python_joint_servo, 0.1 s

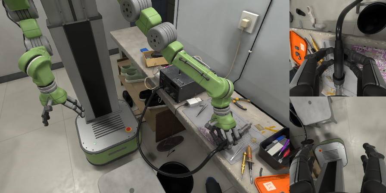R joints -2 -47 55 101 130 137 -128, 325 -182 133, 3 2 -100, -19 -98 -3, 126, tips 18 -74 147, 18 74 147, -18 74 147, -18 -74 147. L joints 20 42 4 27 25 -58 -5, 693 394 28, 42 3 -91, -90 -6 -42, 22, tips 18 21 145, 18 -17 146, -18 -16 146, -18 24 146. Torso joints 629. Camera 916 -62 673, -68 30 -67, 43 90 -4
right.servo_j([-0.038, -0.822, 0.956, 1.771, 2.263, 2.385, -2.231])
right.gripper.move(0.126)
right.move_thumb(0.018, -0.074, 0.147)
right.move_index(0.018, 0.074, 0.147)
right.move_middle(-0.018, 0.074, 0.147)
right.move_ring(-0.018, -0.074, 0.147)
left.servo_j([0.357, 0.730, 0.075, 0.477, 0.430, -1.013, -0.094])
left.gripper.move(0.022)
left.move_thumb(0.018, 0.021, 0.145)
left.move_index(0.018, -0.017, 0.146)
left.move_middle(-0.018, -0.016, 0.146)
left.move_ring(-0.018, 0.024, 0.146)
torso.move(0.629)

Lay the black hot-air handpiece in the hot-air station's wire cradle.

right.servo_j([-0.038, -0.822, 0.955, 1.772, 2.264, 2.384, -2.230])
left.servo_j([0.355, 0.711, 0.095, 0.493, 0.431, -1.032, -0.082])
left.gripper.move(0.008)
left.move_thumb(0.018, -0.010, 0.129)
left.move_index(0.018, 0.027, 0.117)
left.move_middle(-0.018, 0.027, 0.117)
left.move_ring(-0.018, -0.021, 0.119)
